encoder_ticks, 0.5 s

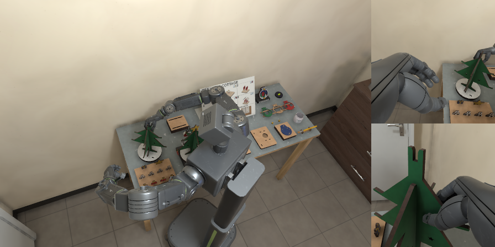R joints 70 39 -94 86 107 -24 5, 548 -38 1010, -23 51 -83, 85 52 9, 2, tips 13 31 105, 17 46 106, 4 45 105, -10 41 103, -23 43 92. L joints 5 140 -40 127 36 34 113, 372 314 1219, -6 -64 -76, -100 9 0, 27, tips 13 -20 105, 18 -59 106, 4 -59 105, -10 -59 102, -23 -61 92. Torso joints 867. Base. Camera -203 614 2436, 35 -48 -80, -76 -65 5
2840,2490,982,3024,3265,1770,2099,2,13,31,105,17,46,106,4,45,105,-10,41,103,-23,43,92,2102,3636,1598,3498,2454,2436,3329,27,13,-20,105,18,-59,106,4,-59,105,-10,-59,102,-23,-61,92,867,0,0,2048

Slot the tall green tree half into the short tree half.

2825,2486,988,3013,3269,1773,2084,0,13,32,104,17,46,105,3,45,105,-10,42,103,-23,43,92,2101,3636,1598,3498,2454,2436,3330,27,13,-20,105,18,-59,105,4,-59,105,-10,-59,102,-23,-61,92,867,0,0,2048
